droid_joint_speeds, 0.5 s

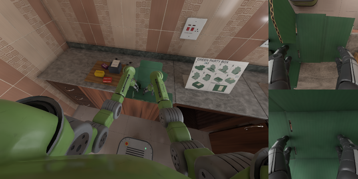R joints -17 15 44 33 36 -112 -37, 572 -51 896, 1 0 -100, 0 100 0, 126, tips 19 -74 146, 18 74 146, -18 74 146, -18 -74 147. L joints -5 10 41 47 38 -116 -47, 588 157 906, 7 0 -100, 1 100 0, 126, tips 18 74 147, 18 -74 146, -18 -72 148, -18 74 147. Torso joints 806. Base. Head 12 56. Camera 102 16 1640, 54 12 -83, 21 -98 0

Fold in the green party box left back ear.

[0.00, 0.00, 0.00, 0.00, 0.00, 0.00, 0.00, 0.07, 0.000, 0.001, 0.002, 0.000, -0.001, 0.002, 0.000, 0.000, 0.000, 0.000, 0.000, 0.000, 0.15, -0.07, 0.08, 0.00, 0.09, -0.15, -0.06, 0.00, 0.000, 0.000, 0.000, 0.000, 0.000, 0.000, 0.000, -0.002, -0.001, 0.000, 0.000, 0.000, 0.000, 0.000, 0.000, 0.000, 0.00, 0.00]
